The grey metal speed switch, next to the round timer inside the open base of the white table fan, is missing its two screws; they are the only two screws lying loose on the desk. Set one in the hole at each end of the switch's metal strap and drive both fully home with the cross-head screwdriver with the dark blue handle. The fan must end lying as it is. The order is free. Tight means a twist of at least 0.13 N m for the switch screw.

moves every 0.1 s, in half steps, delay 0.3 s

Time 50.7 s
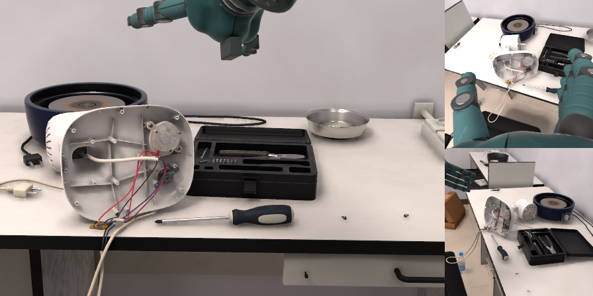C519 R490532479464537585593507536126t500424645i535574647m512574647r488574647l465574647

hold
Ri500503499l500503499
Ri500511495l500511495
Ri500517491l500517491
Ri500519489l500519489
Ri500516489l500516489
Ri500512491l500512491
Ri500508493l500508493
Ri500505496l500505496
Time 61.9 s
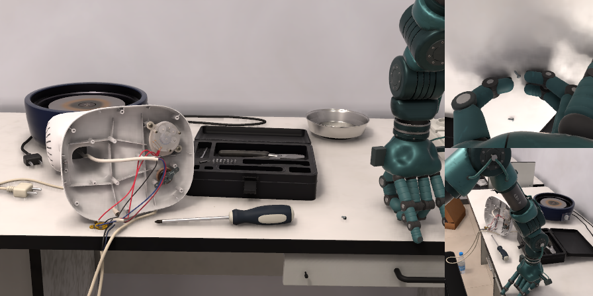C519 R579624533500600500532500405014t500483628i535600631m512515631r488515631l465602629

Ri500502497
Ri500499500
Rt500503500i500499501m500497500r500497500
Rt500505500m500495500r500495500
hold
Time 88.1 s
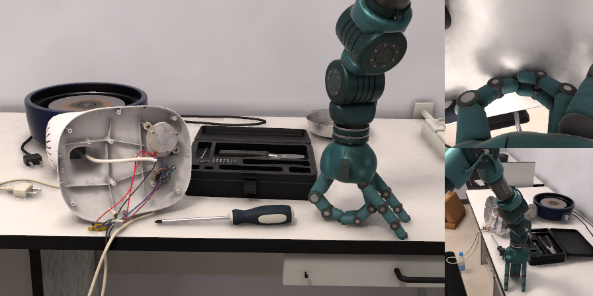C519 R553624526501600499596499471000t500490628i535599633m512506630r488503629l465598633

R498496499
R498490501i500494505l500494504
R498484501
R500478500
R500472500l500495503
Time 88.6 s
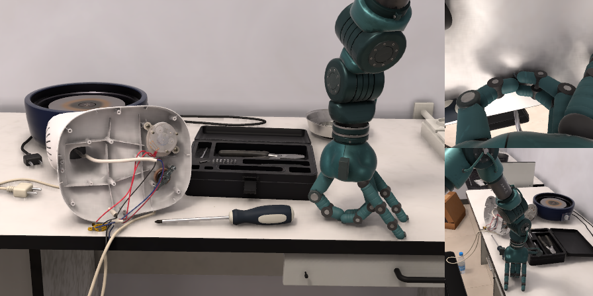C519 R553623526501600499596499471000t500490628i535594636m512506630r488503629l465594637

R500468500l500494503
R500468500
R500476500l500495503
R500488500
hold
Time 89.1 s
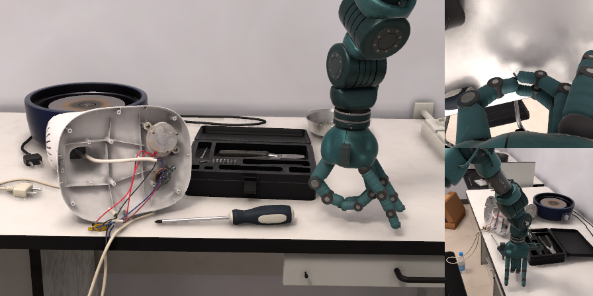C519 R552615526500600500596500471000t500490628i535590640m512506630r488503629l465585641

hold
hold
R495498505504500499500
R487492511507498496500
R477488514510496493500
R473488515513496491500
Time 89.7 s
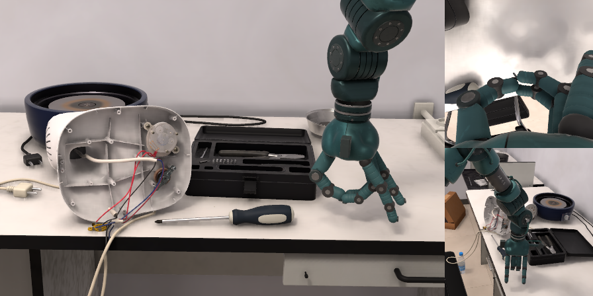C519 R552614527500600501596500471000t500490628i535590640m512506630r488503629l465583643

R469488516515496490500
R465490515518494488500
R461492512518494486500
R462496508516494486500
R463498506516494486500
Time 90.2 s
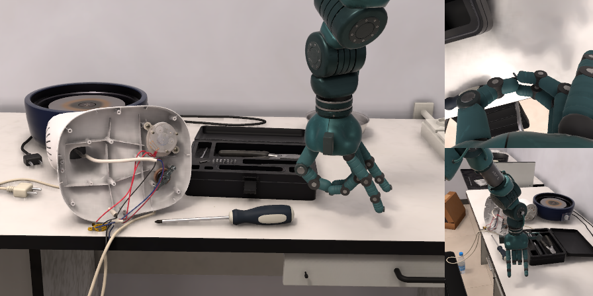C519 R544611531509599514597495475000t500490628i535590640m512506630r488503629l465583643

R463500504516492486500
R462502502516492486500
R462504502518492488500
R463506500518492488500
R463506500516492486500
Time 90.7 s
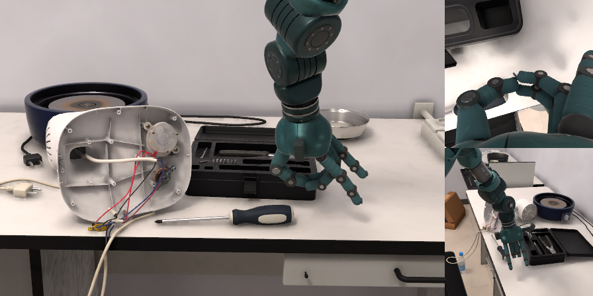C519 R536611533519594528597487479000t500490628i535590640m512506630r488503629l465583643

R461504498516492486500
R461504498518492488500
R461504498518492488500
R461502498518490488500
R458504495518490488500
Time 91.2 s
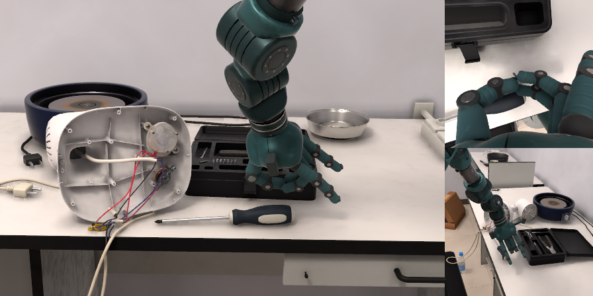C519 R526612533526586543596479484000t500490628i535590640m512506630r488503629l465583643

R458502495517490490500m500496498
R457502492517490490500
R455502492517488490500
R451502489517488490500
R452500487519488493500
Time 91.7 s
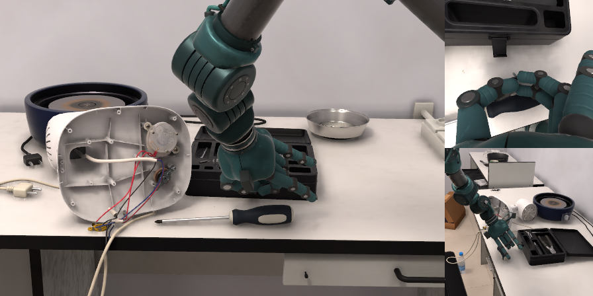C519 R515612532530576558595471489000t500490628i535590640m512505630r488503629l465583643

R451500482519488493500
R449500482519486493500
R449500482517488492500
R453498483514488494500
R463500490509492496500
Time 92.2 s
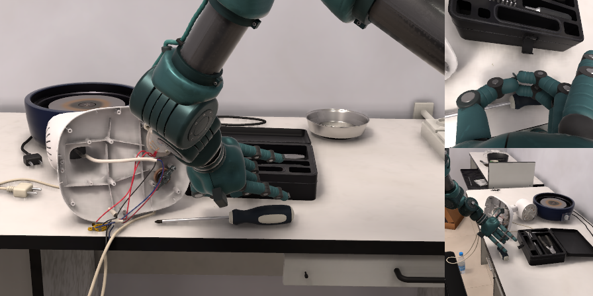C519 R502612529528563572594466494000t500490628i535590640m512505630r488503629l465583643

R473500501507494498500
R480502513
R484504519
R492502514
hold
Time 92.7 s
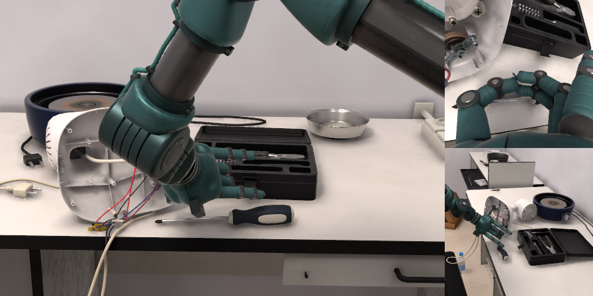C519 R493612528525556579593463498000t500490628i535590640m512505630r488503629l465583643

hold
hold
R496502507
R492502514
R491502518
R491502516
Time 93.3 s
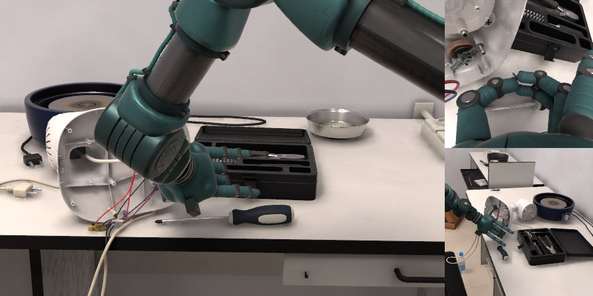C519 R491612530525556579593463498000t500490628i535590640m512505630r488503629l465583643

R492500512
R493500509
R495500505
R496500501
hold
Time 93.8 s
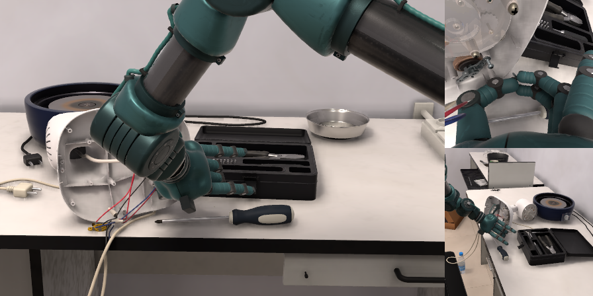C519 R489612534525556579593463498000t500490628i535590640m512505630r488503629l465583643

R498498499
R496498499
hold
R496500499
hold
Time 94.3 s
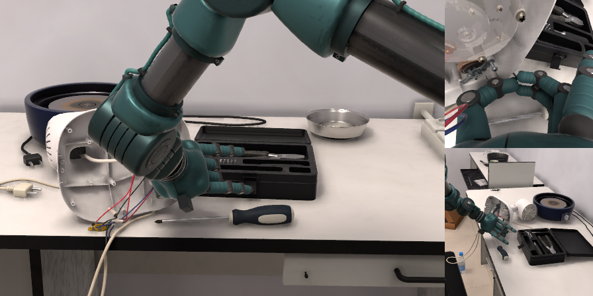C519 R488612534525556579593463498000t500490628i535590640m512505630r488503629l465583643

R496500499
hold
R497498497
R497498497
hold
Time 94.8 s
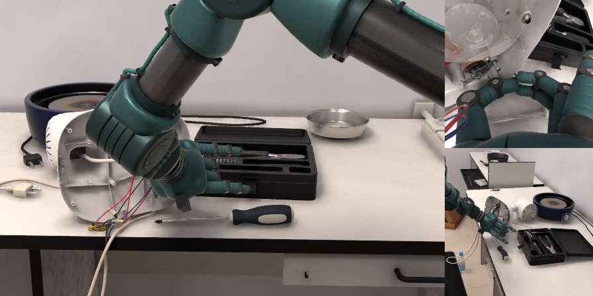C519 R488612534525556579593463498000t500490628i535590640m512505630r488503629l465583643

hold
R501500498
R501500496
R502498494
R502498494
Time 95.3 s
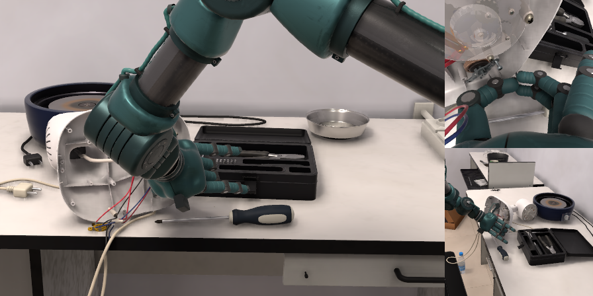C519 R487612533525556579593463498000t500490628i535590640m512505630r488503629l465583643

R504500495
R504500495
hold
hold
Rm500498499
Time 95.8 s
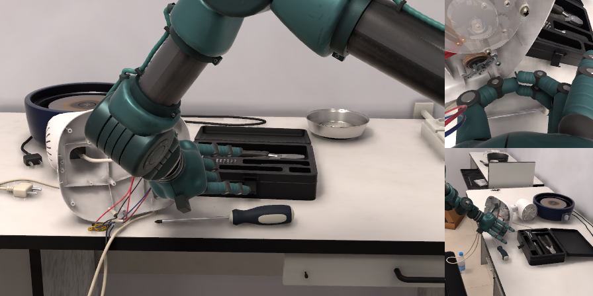C519 R488612532525556579593463498000t500490628i535590640m512505630r488503629l465583643

Ri500503498l500503498
Ri500504497l500505497
R500500494498500506500i500505496l500506496
R496500486494500513500
R491500479492498521500
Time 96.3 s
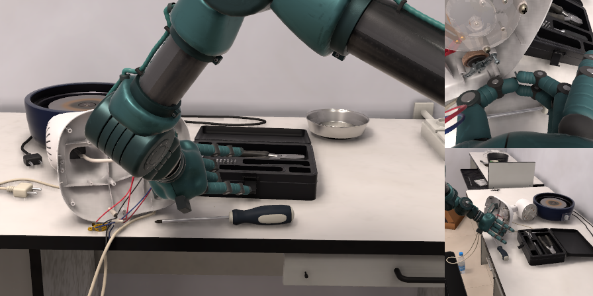C519 R488612532525556579593463498000t500490628i535591639m512505630r488503629l465585642

R489502478492498521500
R485500479493498519500i500505496l500502499
R482502483492500512500
R480502484496500507500
R477504485497500503500
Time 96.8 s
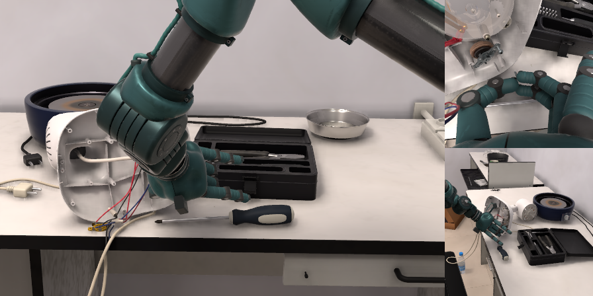C519 R485612526514564575598478501000t500490628i535591638m512505630r488503629l465590638

R476504489
R475504491
R474504495
R475504499
R480504505
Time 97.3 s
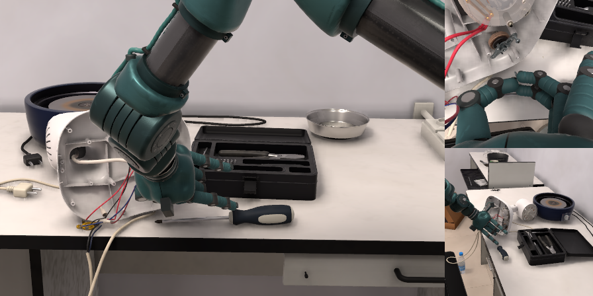C519 R480613524513566574598481501000t500490628i535592638m512505630r488503629l465591638

R487504509
R490502512
R494502513
R494502513
R494502513
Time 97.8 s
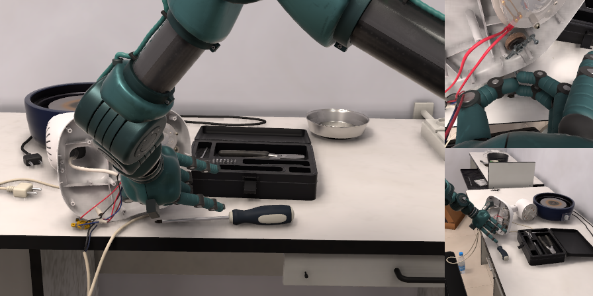C519 R475614525513566574598481501000t500490628i535592638m512505630r488503629l465591638

R495502511
R495502511
hold
R499502504
hold
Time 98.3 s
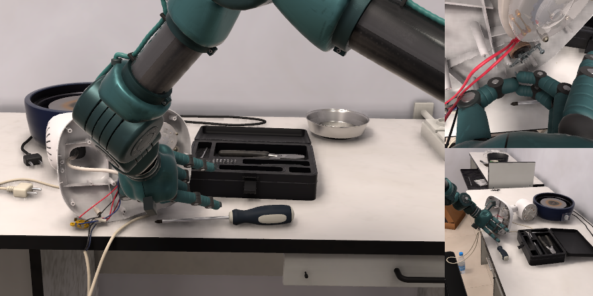C519 R474614528512566574598481501000t500490628i535592638m512505630r488503629l465591638

Ri500504497
Ri500503498l500498501
Rt500503499i500502499r500499500l500497502
Ri500500499m500497499l500495503
R499500502i500499501l500495503
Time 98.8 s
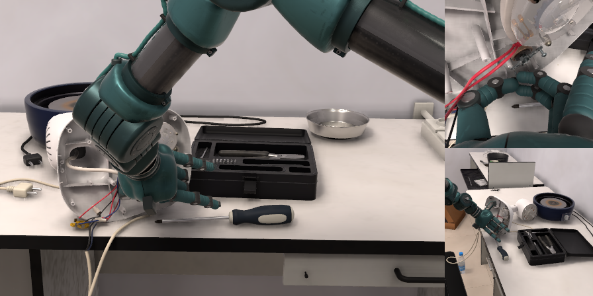C519 R474614529512566574598481501000t500490628i535593637m512505630r488503629l465590638

R497500503t500503498i500497502l500495503
Ri500495503r500498499
R499502504i500498501
hold
R499500504
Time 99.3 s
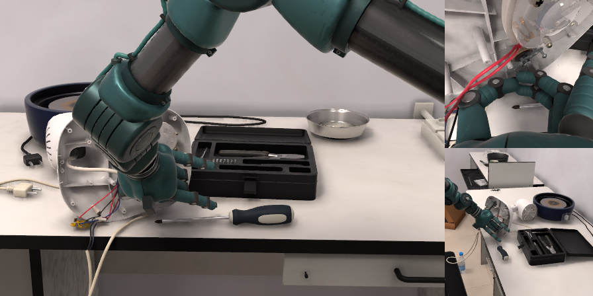C519 R473614529512566574598481501000t500490628i535589640m512505631r488502630l465584642

hold
hold
hold
hold
R498502501
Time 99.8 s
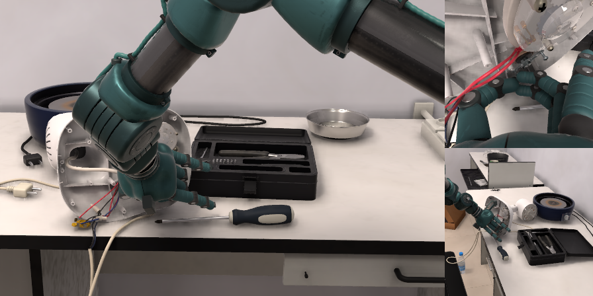C519 R473614530512566574598481501000t500490628i535586642m512505631r488502630l465583643

hold
hold
hold
R498500501
hold
R499500502
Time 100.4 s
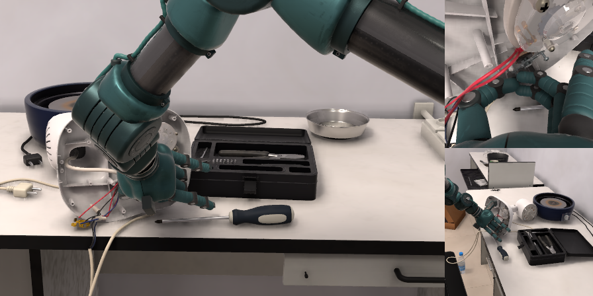C519 R473615530512566574598481501000t500490628i535586642m512505631r488502630l465583643

hold
hold
hold
hold
R498500501
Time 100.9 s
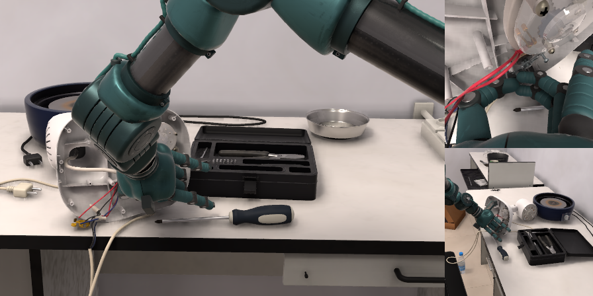C519 R473614530512566574598481501000t500490628i535586642m512505631r488502630l465583643

hold
R498500499
hold
hold
hold
R499498498
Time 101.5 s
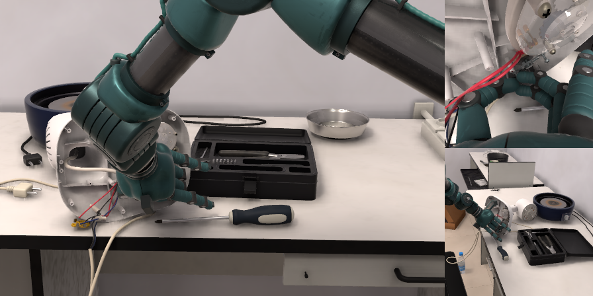C519 R473614530512566574598481501000t500490628i535586642m512505631r488502630l465583643

hold
hold
hold
R501500498
hold
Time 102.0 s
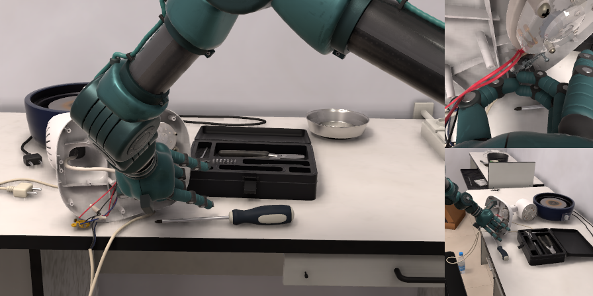C519 R472614530512566574598481501000t500490628i535586642m512505631r488502630l465583643

R498500499
R498500499
R498498499
R498498499
R498498499
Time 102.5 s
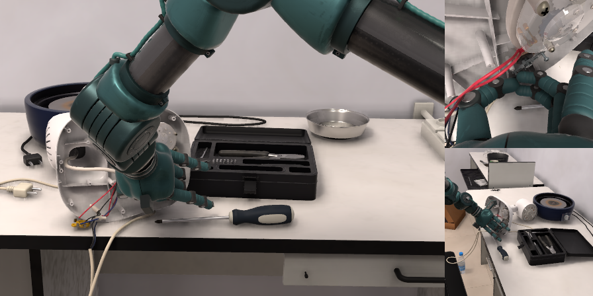C519 R472614529512566574598481501000t500490628i535586642m512505631r488502630l465583643

hold
hold
hold
R498500501
hold
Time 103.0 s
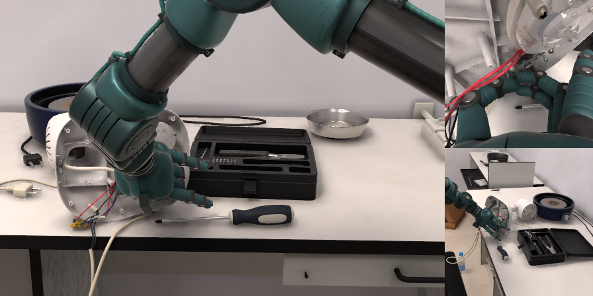C519 R472614529512566574598481501000t500490628i535586642m512505631r488502630l465583643

R498500499
R498498499
hold
R498498499
R496500499
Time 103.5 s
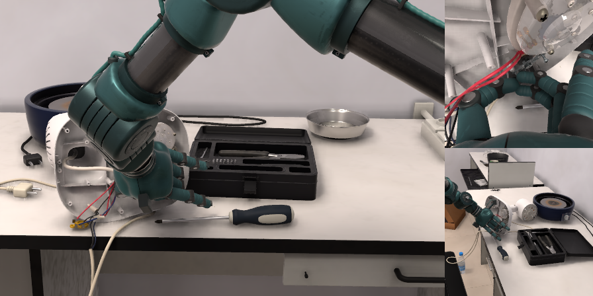C519 R472613529512566574598481501000t500490628i535586642m512505631r488502630l465583643

hold
hold
hold
R500500500500500500500
R500500500500498500500
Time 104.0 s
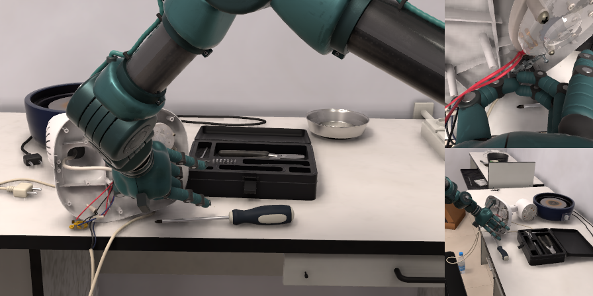C519 R471613529512566574598481501000t500490628i535586642m512505631r488502630l465583643

R500500500500496500500
R500500500500496500500
R500500500500496500500
R502500501500496500500
R502500501498494499500
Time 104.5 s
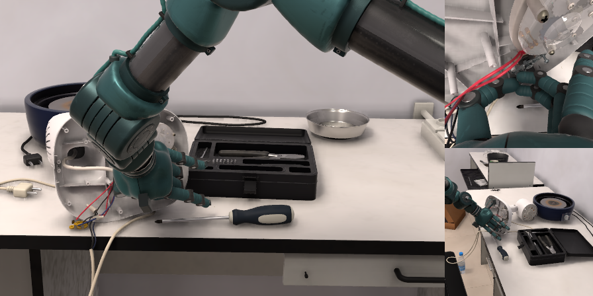C519 R471613529509566575598481504000t500490628i535586642m512505631r488502630l465583643

R500500500498494499500
R500500500499496502500
R500500500500498500500
hold
R496500499
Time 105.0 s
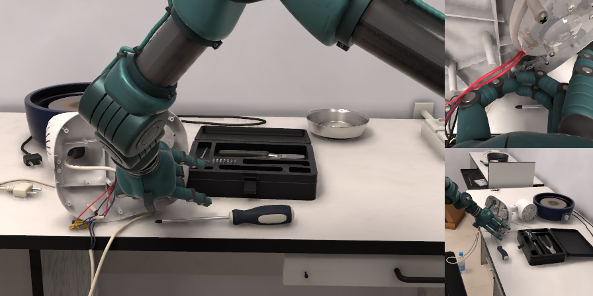C519 R471613529505566575598482509000t500490628i535586642m512505631r488502630l465583643

R498500499500500500500
R498500499
hold
hold
hold
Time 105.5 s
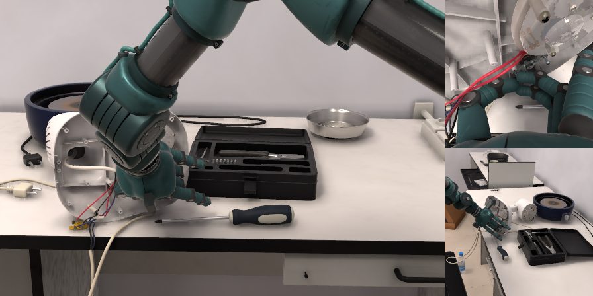C519 R471613529505566575598482510000t500490628i535586642m512505631r488502630l465583643

hold
hold
R499498502
hold
hold
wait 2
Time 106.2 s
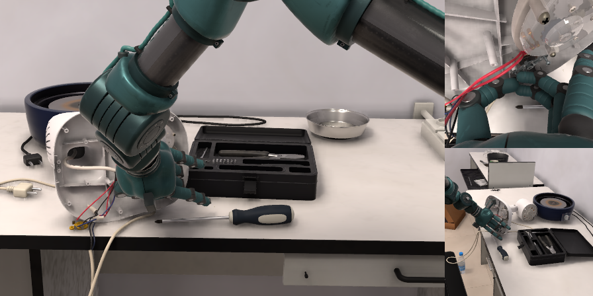C519 R471613529505566575598482510000t500490628i535586642m512505631r488502630l465583643

hold
hold
R499498502
hold
hold
hold
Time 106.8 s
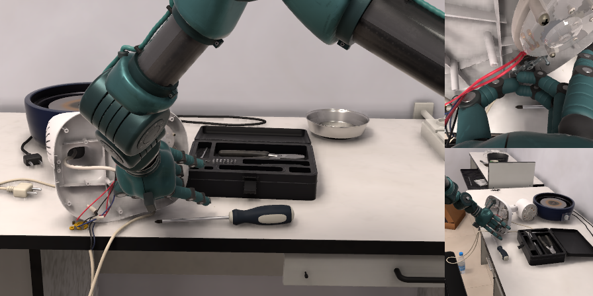C519 R471613529505566575598482510000t500490628i535586642m512505631r488502630l465583643

hold
hold
hold
hold
R501500502
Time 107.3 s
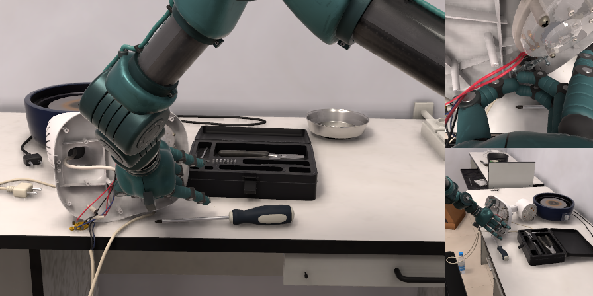C519 R471613529505566575598482510000t500490628i535586642m512505631r488502630l465583643

hold
R501502504
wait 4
R501500502r500499500
R500500500t500500499i500507495m500500499r500503500l500505497
Rt500496500i500513491m500506500r500509501l500513491
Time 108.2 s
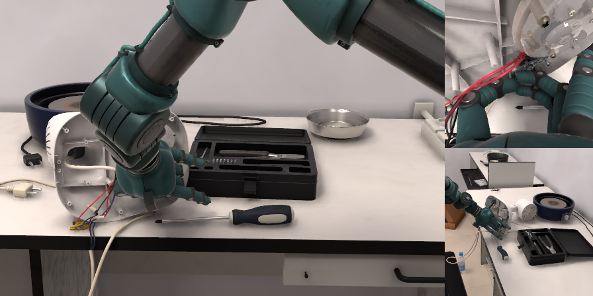C519 R471613529505566575598482510000t500490628i535586642m512505630r488502630l465583643

R502500501t500494500m500509500r500511501l500513491
R502500499t500494501m500509501r500509501l500513491
R503500497t500494500i500504497m500505500
R504502495t500495500i500504497l500506495
R506500493i500504497
R508500492t500496500i500504496m500501500r500502500
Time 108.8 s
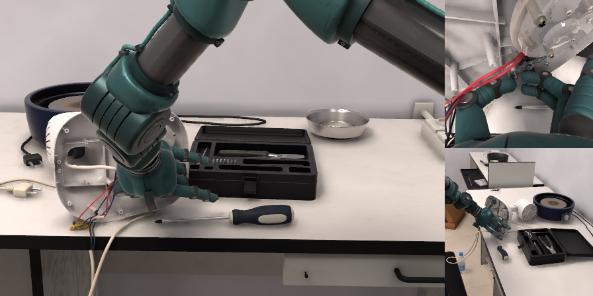C519 R471613529505566575598482510009t500486628i535596635m512513631r488512631l465599632

R511500491t500497501i500504496
R517502490
R523502492
R531502494
R531500494501502498500t500501500
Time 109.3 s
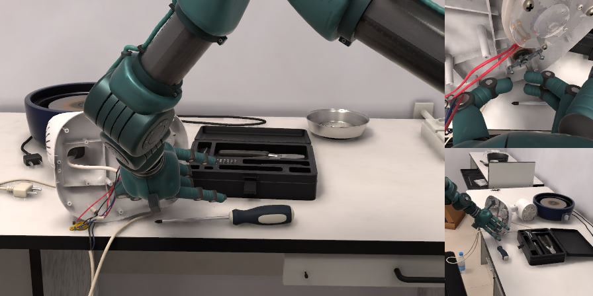C519 R474613527505566575598482510015t500481628i535601630m512515630r488515631l465603629

R530500496502504492500t500502500
R530500496505506489500
R532498498509510484500
R530498498510512480500
R525498501508512479500
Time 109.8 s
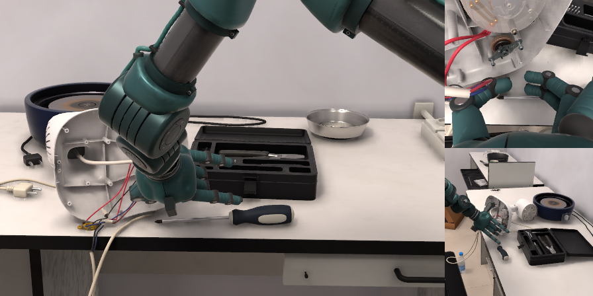C519 R481613525508565576597479508015t500481628i535602629m512515630r488515631l465603629

R520498502507510483500
R510498501505506489500
R504500499
hold
hold
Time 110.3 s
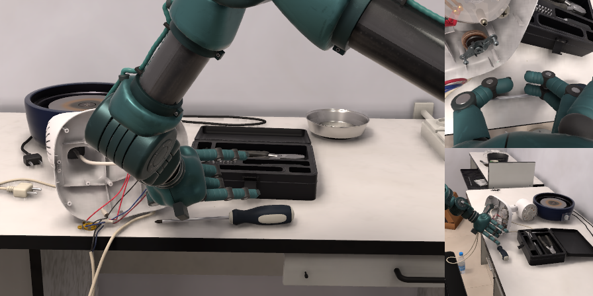C519 R488612525525557578593464497014t500482628i535602629m512515630r488515631l465603629

hold
R519482497
R543464493
R557452491
R557452489
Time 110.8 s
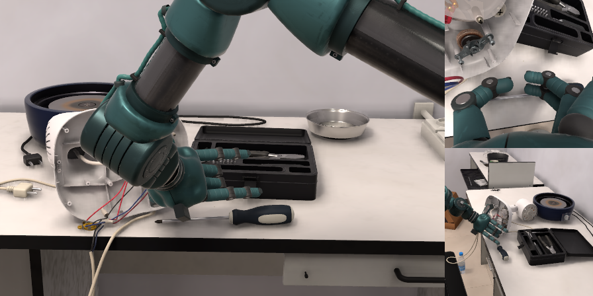C519 R490611525526556578593463496014t500482628i535602629m512515630r488515631l465603629

R553454490
R543462493
R528478497
hold
hold
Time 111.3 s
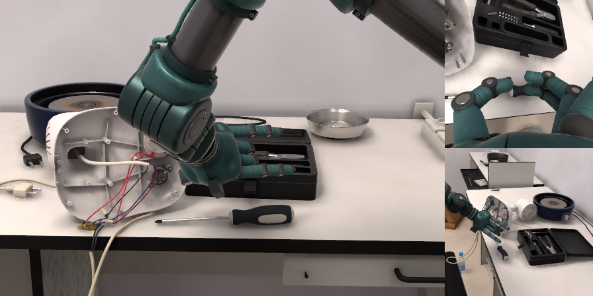C519 R503599522525556579593463497014t500482628i535602629m512515630r488515631l465603629

hold
Rt500498502i500499501m500502502r500502502l500498501
Rt500486512i500492506m500514511r500514511l500492506
Rt500468519i500482513m500536518r500536518l500482513
Rt500450515i500477515m500548514r500548514l500477515
Rt500455507i500479512m500542505r500542504l500479512
Rt500469499m500525498
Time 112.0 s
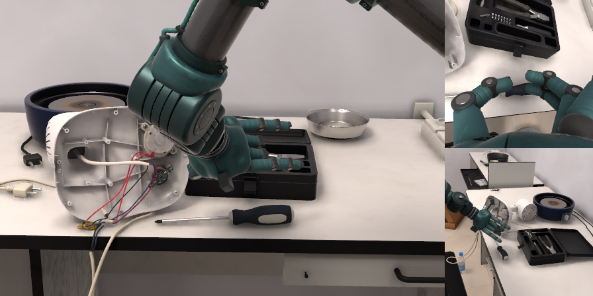C519 R505599522526556578593463496040t500472639i535595635m512530643r488531643l465595635

Rt500482495m500511497r500511497
Rt500491497
Ri500499500
R504500501494496492500t500500499i500496500m500497500r500497500l500496500
R512504503486486477500t500506499i500493500m500493500r500493500l500493500
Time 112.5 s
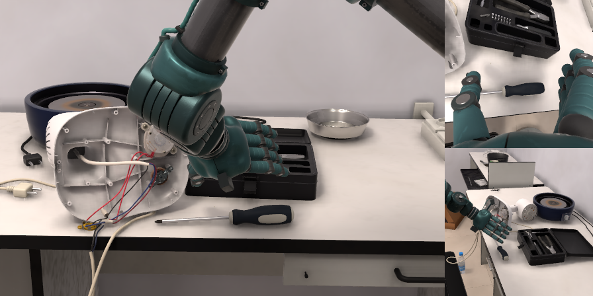C519 R505599522526556578593463496126t500427646i535574647m512573647r488573647l465574647

R521506506473474461500t500509500i500491500m500491500r500491500l500491500
R527510508464464449500t500510500i500490500m500490500r500490500l500490500
R531510509456454442500t500509500i500490500m500490500r500490500l500490500
R531510509451446439500t500508499i500490499m500489499r500489499l500489499
R529506506451442439500t500506499i500490500m500489500r500489500l500489500
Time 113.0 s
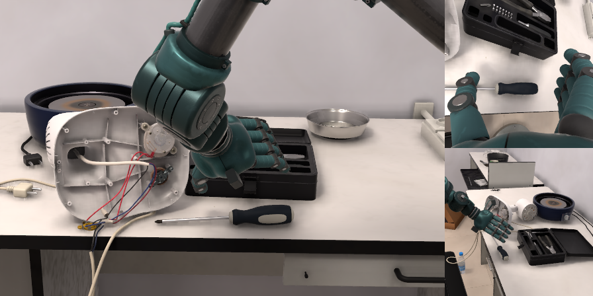C519 R508599523528561574583446514114t500432645i535565647m512565647r488565647l465565647

R528508504450438442500t500506499i500490500m500489500r500489500l500489500
R526506503449434446500t500507499i500489500m500489500r500489500l500489500
R522504502449430451500t500508500i500489500m500489500r500489500l500489500
R517504499449426453500t500509500i500489500m500489500r500489500l500489500
R515502498450422457500t500510500i500490500m500495500r500495500l500495500
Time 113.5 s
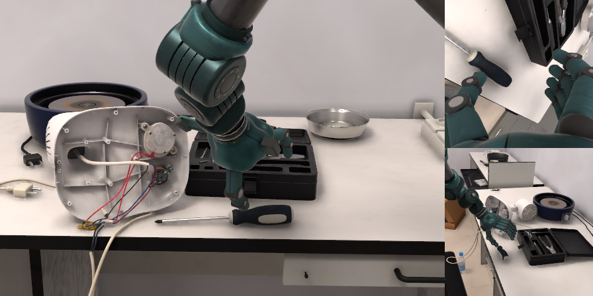C519 R516602524531575559525434571088t500442645i535549647m512548647r488548647l465549647

R513502499449418459500t500511500i500495500m500495500r500495500l500495500
R507502498450416463500t500511500i500496500m500496500r500496500l500496500
R503500497453414468500t500511500l500496500
R503498497456410473500t500501500i500499500m500499500r500499500l500499500
R501498496457408476500t500502500i500498500m500498500r500498500l500497500
